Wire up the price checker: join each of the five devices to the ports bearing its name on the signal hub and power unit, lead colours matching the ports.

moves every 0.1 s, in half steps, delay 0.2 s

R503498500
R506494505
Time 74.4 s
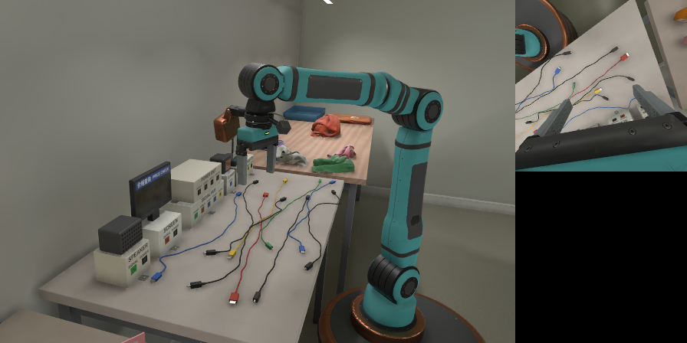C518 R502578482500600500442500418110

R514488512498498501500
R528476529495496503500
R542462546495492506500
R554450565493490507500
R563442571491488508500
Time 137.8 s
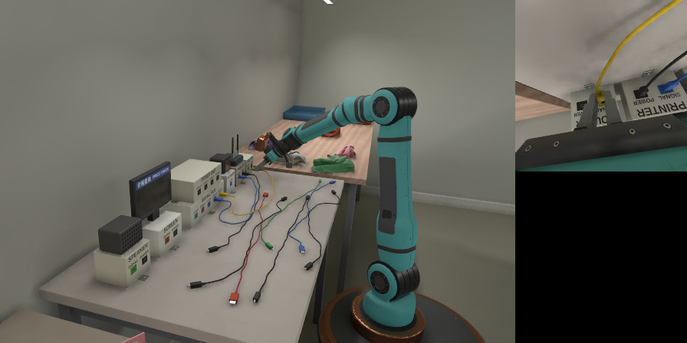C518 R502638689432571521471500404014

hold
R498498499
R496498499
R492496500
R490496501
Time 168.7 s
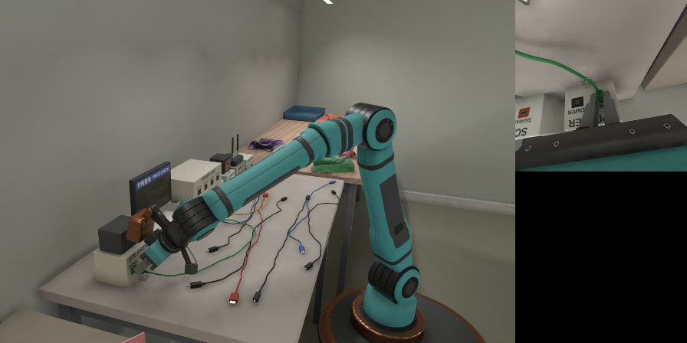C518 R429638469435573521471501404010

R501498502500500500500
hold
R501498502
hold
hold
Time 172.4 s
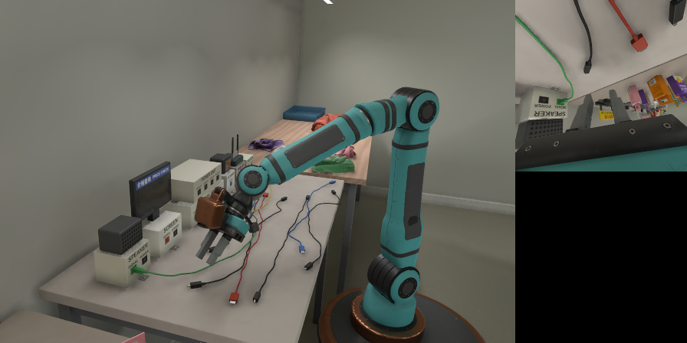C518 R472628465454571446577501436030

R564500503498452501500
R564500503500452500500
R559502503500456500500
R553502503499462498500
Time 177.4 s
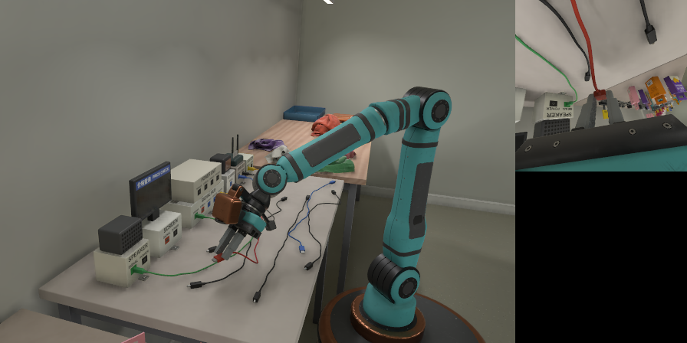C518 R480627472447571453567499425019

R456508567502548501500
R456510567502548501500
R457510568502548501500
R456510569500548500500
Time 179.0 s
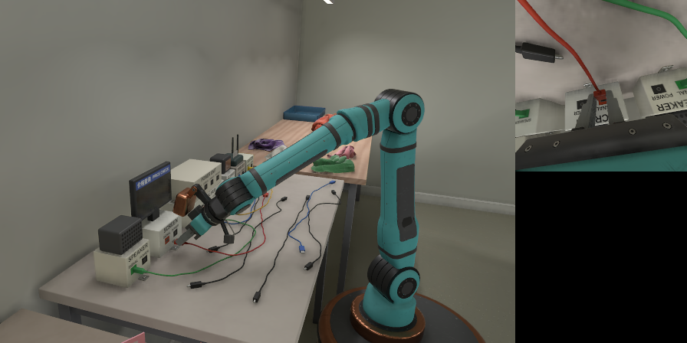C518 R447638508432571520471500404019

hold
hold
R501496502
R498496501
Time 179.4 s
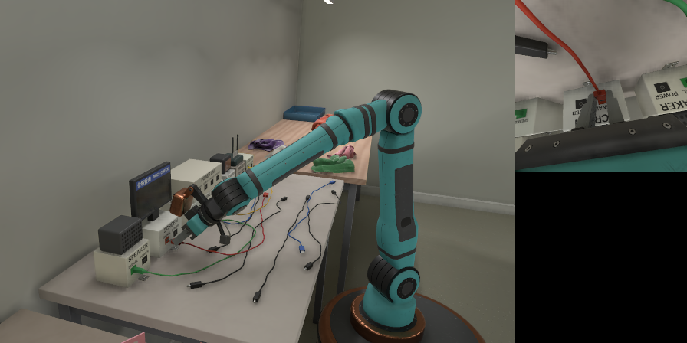C518 R445638508432570521471500404019

R496496501
R494496502
R492496502
R490496503
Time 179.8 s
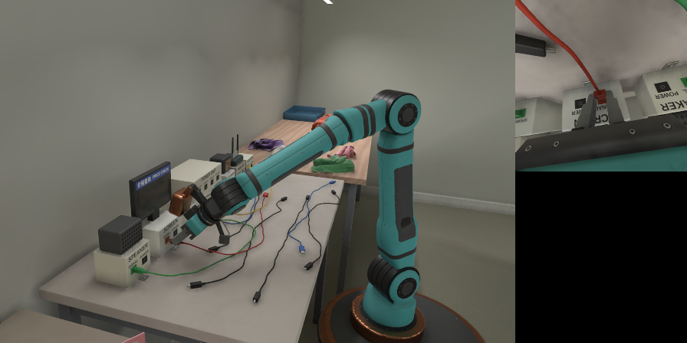C518 R445638508432570521471500404019

R490496503
R489496505
R489496505
R485496507
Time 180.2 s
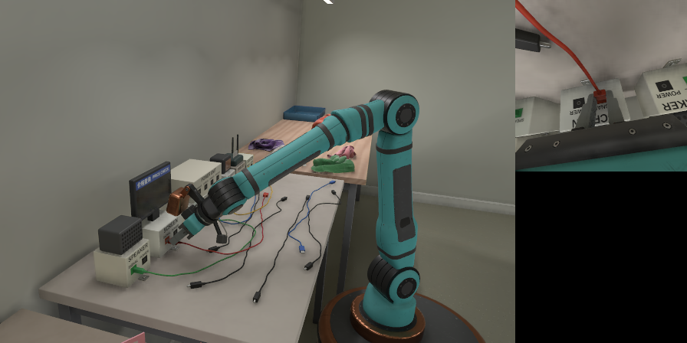C518 R443638509433571521471500404019

R481496506
R481496506
R477496507
R477496507
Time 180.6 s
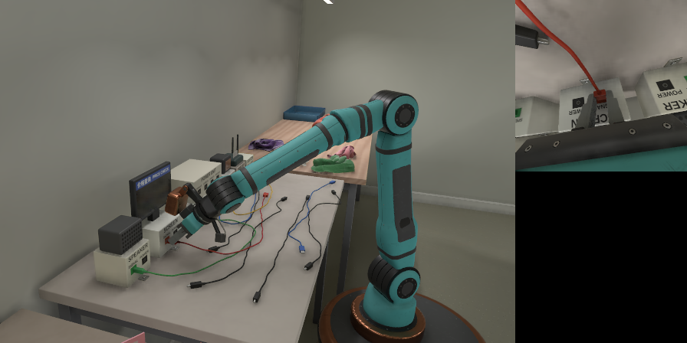C518 R442638509434572521470500404019

R503496501500500500500
R503496501501500502500
hold
hold
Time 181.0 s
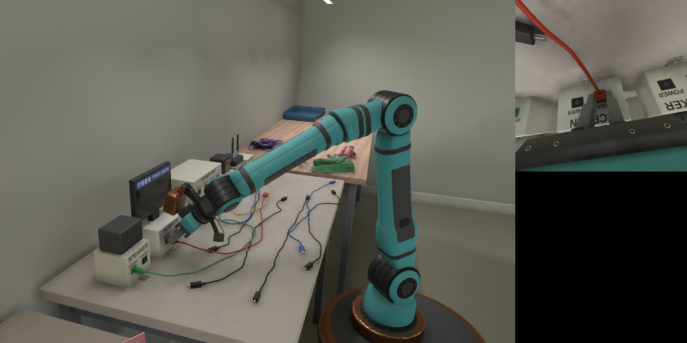C518 R441638509434572521471500404019

hold
hold
R503496503501500504500
R505496503
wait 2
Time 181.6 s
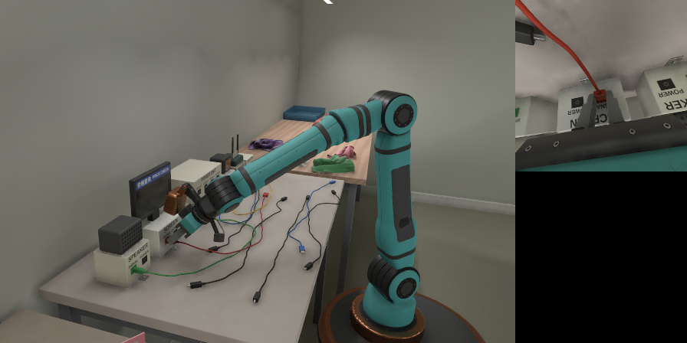C518 R441638509433572520471500404019

R502496501500500500500
hold
hold
hold
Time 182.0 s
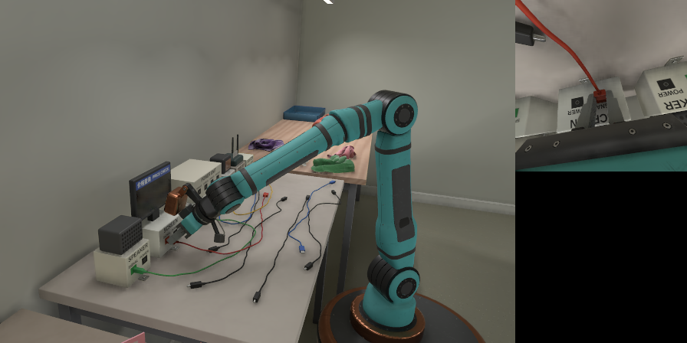C518 R441638509432571520471500404019

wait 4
R502496499500500500511
hold
hold
hold
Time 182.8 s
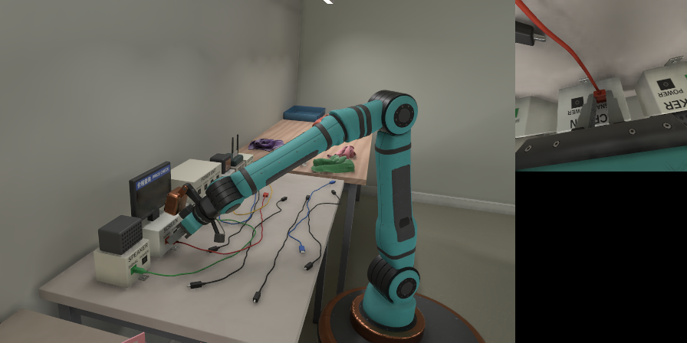C518 R441638509432571520471500404020

R502498501
R508492500501502502500
R518482497
R537462491501508502500
R559444486500514500500
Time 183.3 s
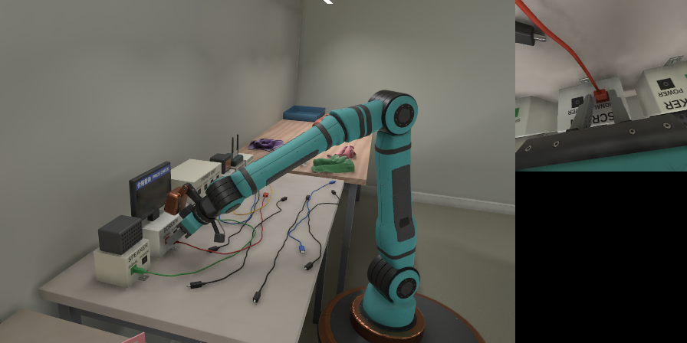C518 R442638509432571520471500404030

R573440504500524500500
R581452538500534500500
R578470575500542500500
R574486600500544500500
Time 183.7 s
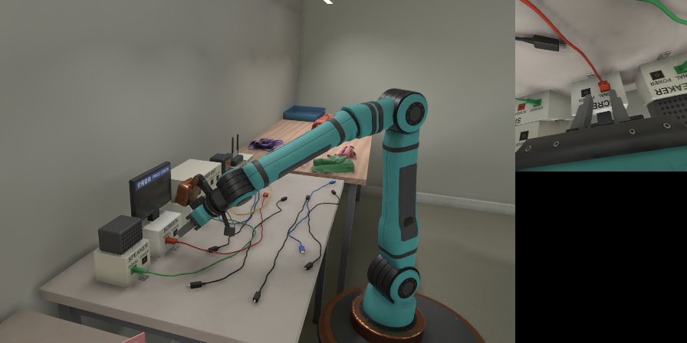C518 R451629509434570527461500408030

R568494615502544499500
R566500621502542499500
R564500624502542499500
R564500623500542500500
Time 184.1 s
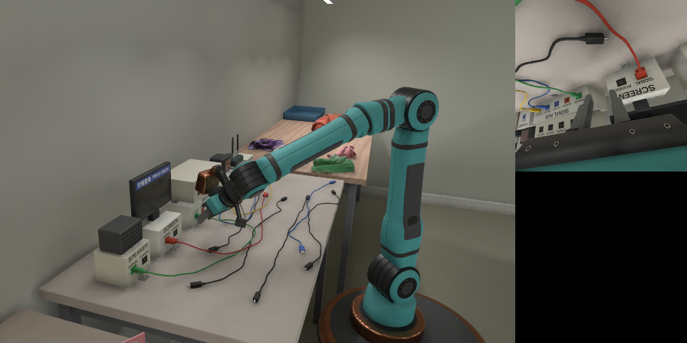C518 R464627526444570543439500421030

R565500623500544500500
R565502623500544500500
R564500623501542498500
R564500623501542498500
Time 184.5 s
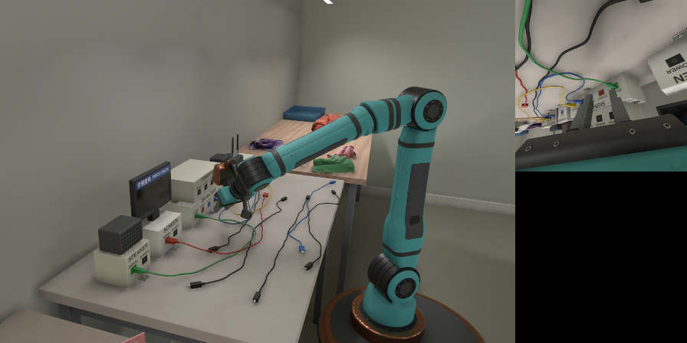C518 R475627547456571555421499439030

R565500622501542498500
R566500621502542501500
R565502621502542501500
R566502621502542501500
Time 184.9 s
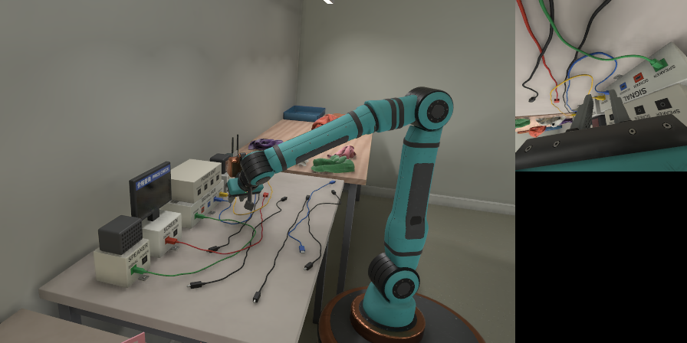C518 R486628568472571565408500460030

R566500620501542498500
R564500620500542498500
R565500620500542500500
R564500619502542500500
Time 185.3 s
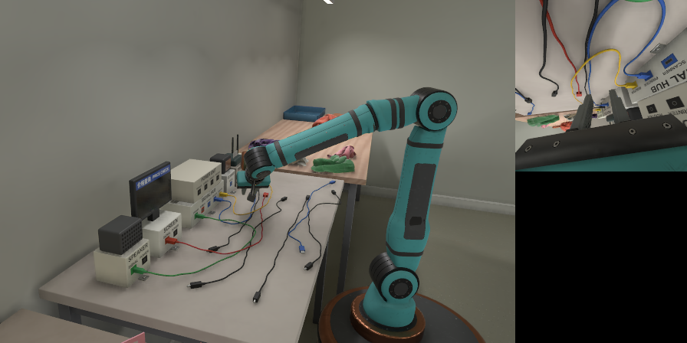C518 R497628589489571570401500484030

R559500610502538500500
R552500596502534500500
R540500574500526500500
R530498551500518500500
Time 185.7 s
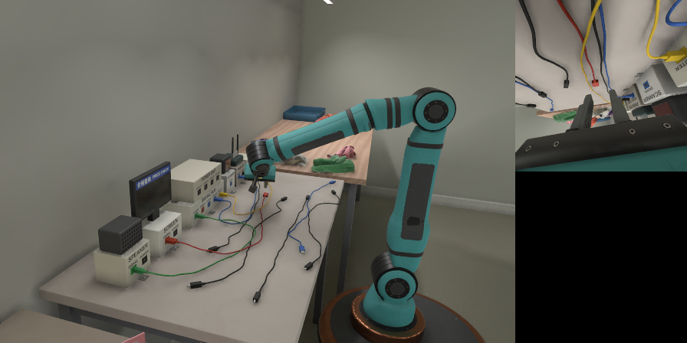C518 R508629609505571570400499508030

R517498530500510500500
hold
R503498506
hold
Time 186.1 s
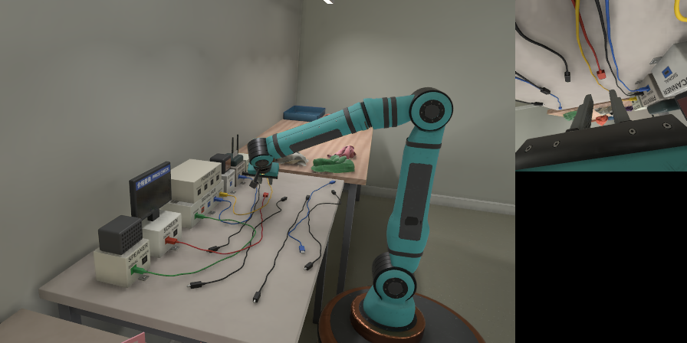C518 R512629618513571569402499519030

hold
R502500502500500500495
R502508512
R505520524
R504540544
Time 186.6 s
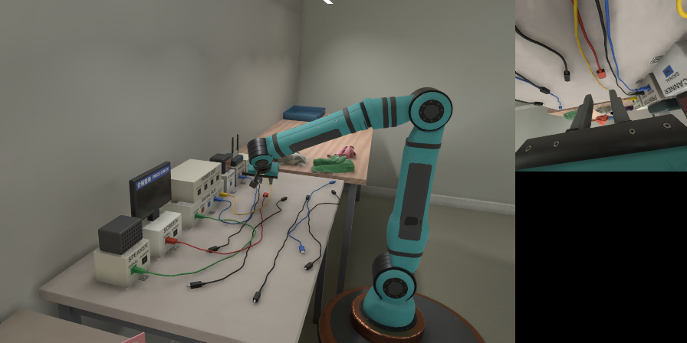C518 R512629619513571569402499519026

R507556556502498500500
R506564554
R507560537
R504546520
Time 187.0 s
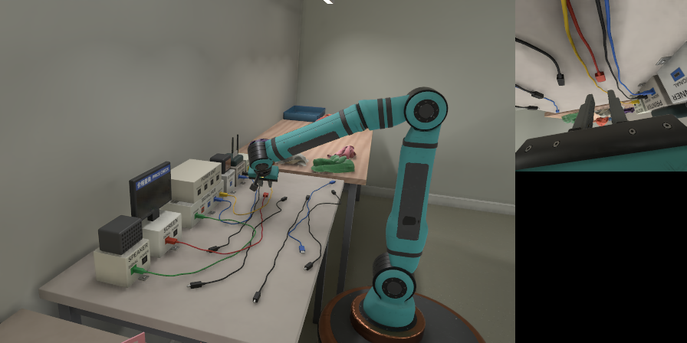C518 R513635625513571569402500519025

R503530507
R502516502
hold
hold
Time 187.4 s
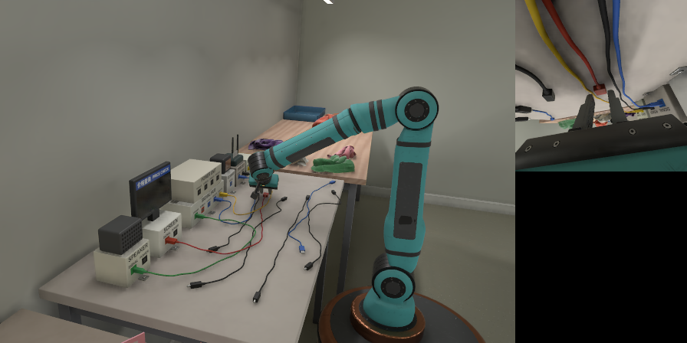C518 R513644630513570570402500518025

hold
R502498500500500500475
hold
hold
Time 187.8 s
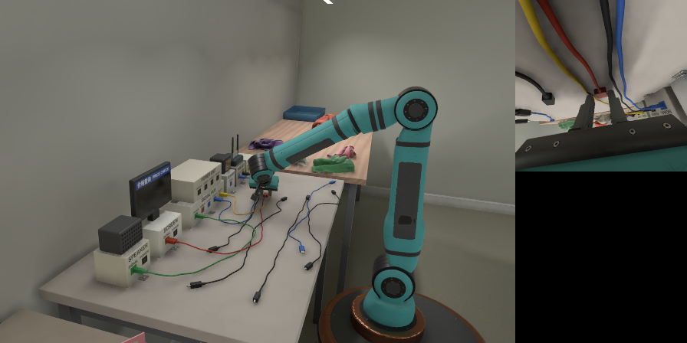C518 R514645630513570570402500518025

hold
R502496500
R500486500
R500472498500498500500
R499446496500490500500
R501424494500480500500
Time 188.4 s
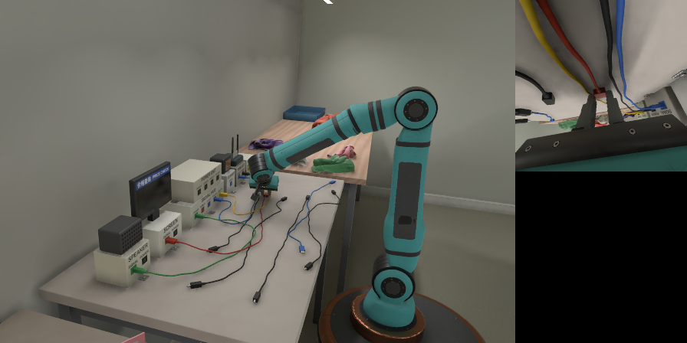C518 R514645630513570570402500518019

R498408488500470500500
R491410481500462500500
R481430465500458500500
R471454449500456502500
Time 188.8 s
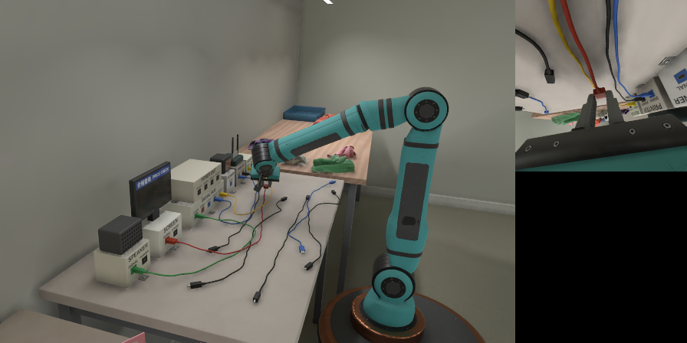C518 R513634629506570571400500508019

R461480430500454502500
R453498418500454502500
R449508410500454500500
R448514406500454500500
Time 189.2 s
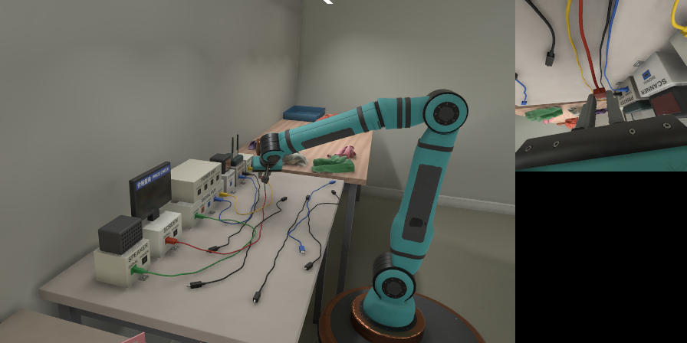C518 R508624621487570570402500482019

R447516405498454499500
R446516404497454501500
R446514406497456501500
R447514404499456502500
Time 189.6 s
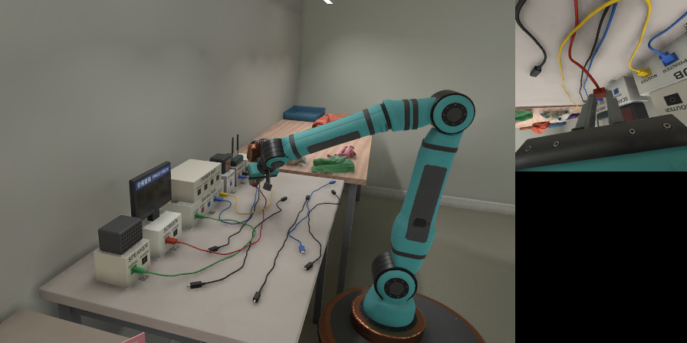C518 R499626605469570564410501456019

R447516404499454502500
R448516404499454502500
R448516405499454501500
R446516407499454501500
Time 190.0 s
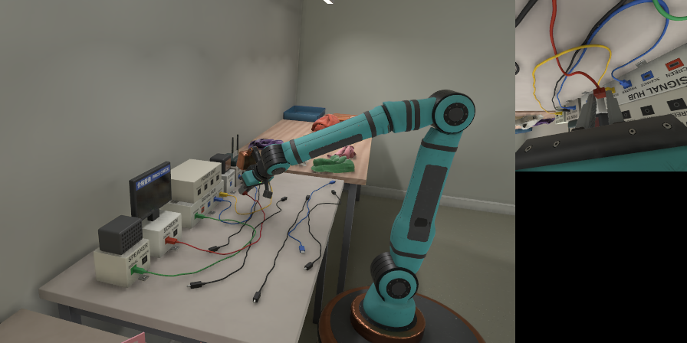C518 R489629589453570554425501433019

R443518414497456500500
R442520428497456500500
R441524455498460501500
R442526477498464501500
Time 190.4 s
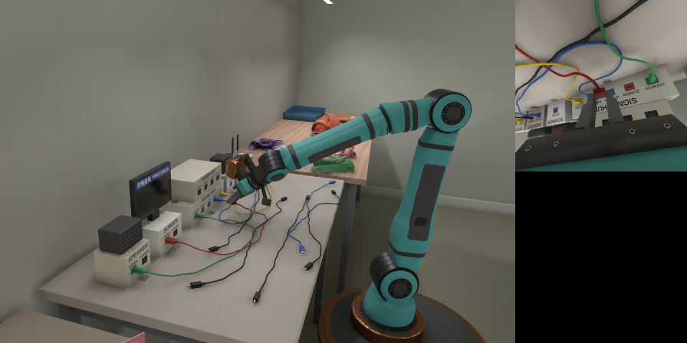C518 R480632573440570539447501416019

R444524498498474501500
R450518509500482500500
R462510512501490502500
R473502509
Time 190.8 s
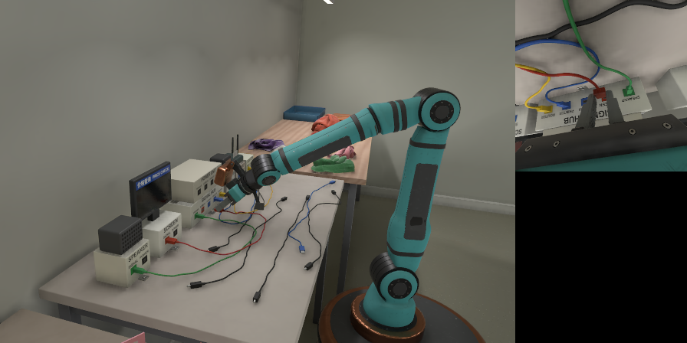C518 R469637567433571524466500406019

hold
hold
hold
hold
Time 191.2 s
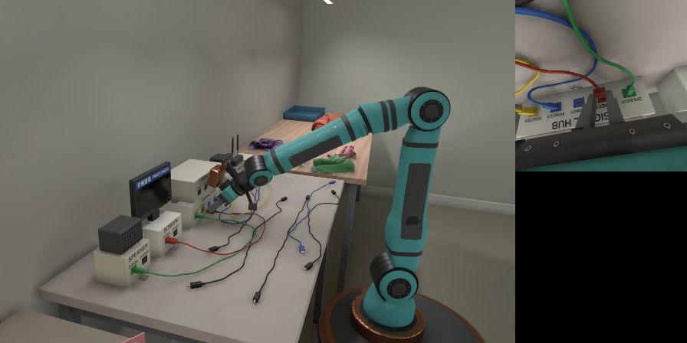C518 R463638568432570521471500404019

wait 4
R502498499500498500500
R498498501500496500500
R494498502
R490498503
R490498503
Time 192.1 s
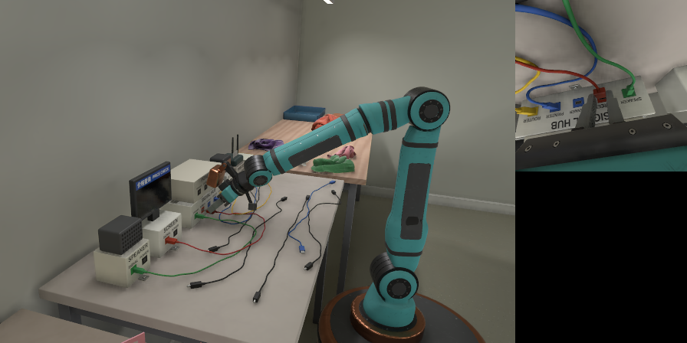C518 R463638568432570521471500404019

R491496505
R491496505
R489496505
R487498504
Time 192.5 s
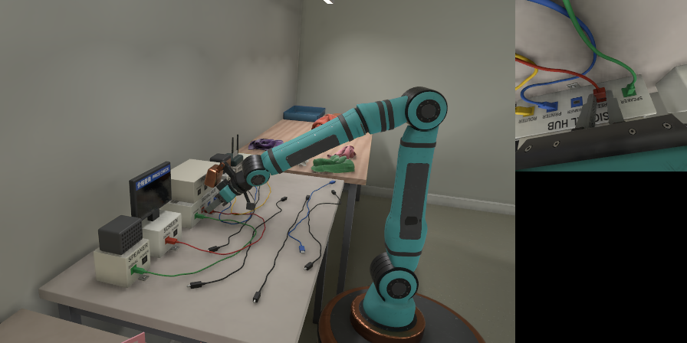C518 R461638569432570520472500404019

R485498504
R483498505
R479498508
R478498509
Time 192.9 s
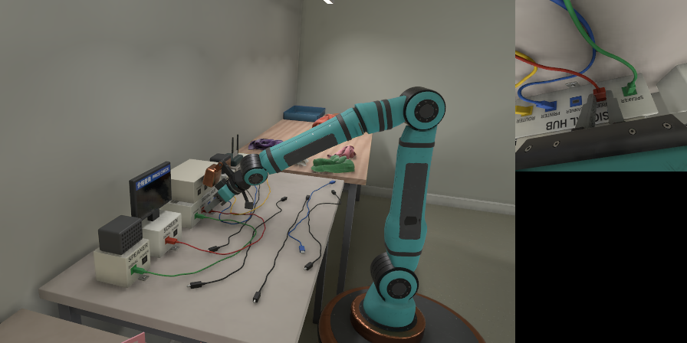C518 R460638569433571520472500404019

hold
R502498499501500502500
hold
hold
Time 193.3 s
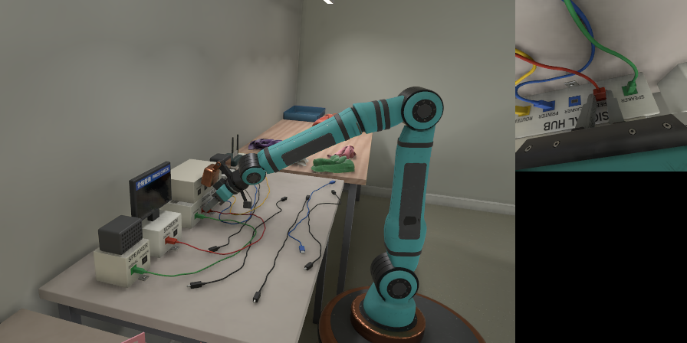C518 R459638569433572520472500404019

hold
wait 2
R502496501501500502500
hold
R504496501
